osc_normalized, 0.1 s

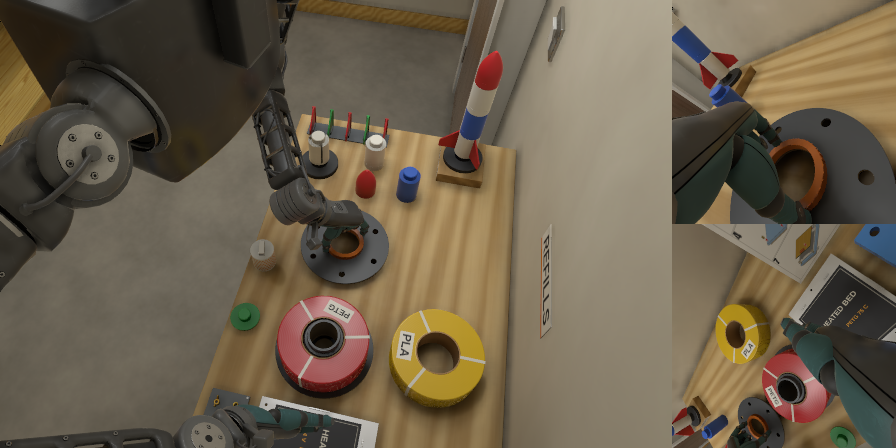R 293 -245 232, -8 98 -20, 46 -14 -88, 30, tips 55 104 75, 26 143 97, 4 154 102, -17 145 98. L 203 111 32, -1 1 -100, -62 -78 0, 53, tips 15 1 125, 15 -90 125, 6 -44 68, -10 -41 60. Base. Camera 441 -443 1026, -23 49 -84, 90 43 0

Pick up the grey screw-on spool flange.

[0.000, 0.000, 0.000, 0.000, 0.000, 0.000, 0.39, 0.000, 0.000, 0.000, 0.000, 0.000, 0.000, 0.000, 0.000, 0.000, 0.000, 0.000, 0.000, 0.001, -0.004, 0.104, 0.001, -0.002, -0.029, 0.22, 0.000, 0.000, 0.000, 0.000, 0.000, 0.000, 0.000, 0.000, -0.011, 0.000, -0.002, -0.011, 0.000, 0.000, 0.000]
